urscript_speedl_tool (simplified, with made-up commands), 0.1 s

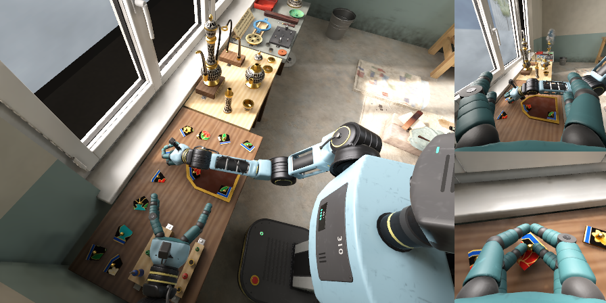R -209 810 452, -71 56 43, 52 0 85, 0, tips 19 -6 130, 19 7 130, -19 12 131, -19 -13 131. L -83 530 143, 13 7 99, 99 8 -14, 112, tips 19 66 131, 19 -66 131, -19 -66 131, -19 66 131. Base. Camera 869, 5 87 49, 100 -6 0

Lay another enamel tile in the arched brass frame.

right: speedl(in_tool([0.010, 0.006, -0.030, 0.07, 0.00, -0.05]), a=5)
right: rq_move(255)
right: set_thumb([0.000, 0.000, 0.000])
right: set_index([0.000, 0.000, 0.000])
right: set_middle([0.000, 0.000, 0.000])
right: set_ring([0.000, 0.000, 0.000])
left: speedl(in_tool([0.000, 0.000, 0.000, 0.00, 0.00, 0.00]), a=5)
left: rq_move(0)
left: set_thumb([0.000, 0.000, 0.000])
left: set_index([0.000, 0.000, 0.000])
left: set_middle([0.000, 0.000, 0.000])
left: set_ring([0.000, 0.000, 0.000])
set_base([0.000, 0.000, 0.00])
